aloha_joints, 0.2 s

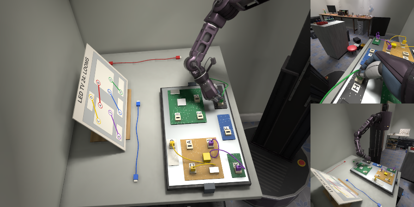R joints -10 53 -22 69 -65 63 116, 240 -305 101, -44 42 -79, 75 65 -8, 0, tips 14 36 105, 15 46 106, 3 37 100, -8 35 47, -18 35 43. Torso joints 924. Base. Camera 1019 -71 1040, -50 -38 -78, -55 83 -6
[-0.178, 0.933, -0.383, 1.213, -1.136, 1.094, 2.022, 0.00, 0.014, 0.036, 0.105, 0.015, 0.046, 0.106, 0.003, 0.037, 0.100, -0.008, 0.035, 0.047, -0.018, 0.035, 0.043, 0.924, 0.000, 0.000, 0.000]

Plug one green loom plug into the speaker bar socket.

[-0.172, 0.929, -0.385, 1.199, -1.134, 1.103, 2.020, 0.00, 0.013, 0.046, 0.102, 0.016, 0.034, 0.102, 0.004, 0.037, 0.100, -0.008, 0.035, 0.047, -0.018, 0.034, 0.043, 0.924, 0.000, 0.000, 0.000]
